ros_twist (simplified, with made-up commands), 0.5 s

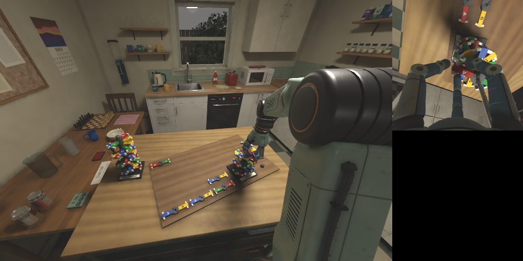R 354 -281 1103, 0 -1 -100, 95 -31 0, 33, tips 0 -25 146, 22 12 147, -21 12 146. Base. Head -25 35. Camera 50 173 1573, 75 -35 -57, -42 -91 0

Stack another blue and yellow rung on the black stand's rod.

twist: {linear: {x: -0.016, y: 0.044, z: 0.052}, angular: {x: 0.00, y: 0.00, z: -0.23}}
gripper: {position: 0.033}
thumb: {thumb_x: 0.000, thumb_y: 0.000, thumb_z: 0.000}
index: {index_x: 0.000, index_y: 0.000, index_z: 0.000}
middle: {middle_x: 0.000, middle_y: 0.000, middle_z: 0.000}
cmd_vel: {linear: {x: 0.000, y: 0.000}, angular: {z: 0.000}}
head: {pan: 0.00, tilt: 0.00}
